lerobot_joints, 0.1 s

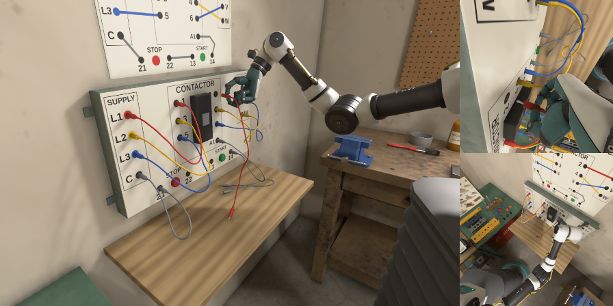R joints 53 34 83 53 -104 146, 627 -387 380, 76 59 -25, -15 -21 -96, 1, tips 18 35 106, 19 57 107, 6 45 63, -10 43 56, -22 42 50. Torso joints 448. Base. Camera 404 425 549, 23 -88 -41, -97 -24 -2
{"j1.pos": 52.7, "j2.pos": 34.1, "j3.pos": 82.6, "j4.pos": 53.5, "j5.pos": -103.6, "j6.pos": 146.0, "grip.pos": 1, "thumb_x.pos": 18.5, "thumb_y.pos": 34.5, "thumb_z.pos": 106.0, "index_x.pos": 19.1, "index_y.pos": 56.7, "index_z.pos": 107.2, "middle_x.pos": 6.2, "middle_y.pos": 44.7, "middle_z.pos": 62.8, "ring_x.pos": -10.2, "ring_y.pos": 43.4, "ring_z.pos": 55.6, "little_x.pos": -21.8, "little_y.pos": 41.7, "little_z.pos": 50.5, "t1.pos": 447.9, "forward.pos": 0.0, "left.pos": 0.0, "turn_left.pos": 0.0}

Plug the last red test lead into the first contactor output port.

{"j1.pos": 57.0, "j2.pos": 31.5, "j3.pos": 75.3, "j4.pos": 49.5, "j5.pos": -103.7, "j6.pos": 143.1, "grip.pos": 0, "thumb_x.pos": 19.3, "thumb_y.pos": 40.6, "thumb_z.pos": 103.1, "index_x.pos": 20.1, "index_y.pos": 50.6, "index_z.pos": 103.4, "middle_x.pos": 6.2, "middle_y.pos": 44.7, "middle_z.pos": 63.4, "ring_x.pos": -10.3, "ring_y.pos": 43.7, "ring_z.pos": 55.5, "little_x.pos": -21.1, "little_y.pos": 40.9, "little_z.pos": 51.0, "t1.pos": 448.0, "forward.pos": -0.1, "left.pos": -0.1, "turn_left.pos": 0.0}
